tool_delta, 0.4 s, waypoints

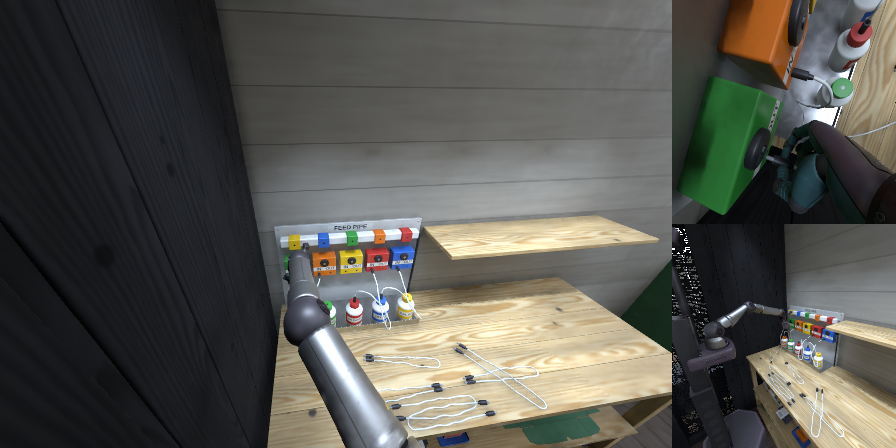R -210 698 755, -74 56 38, 64 76 11, 2, tips 17 34 107, 20 57 109, 7 45 62, -10 44 56, -22 42 51. Base. Camera 929, 0 47 88, 100 0 0

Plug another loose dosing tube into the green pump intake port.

R501500500500500500498t501510495i501488492m500500500r500500500l500501500 B500500500
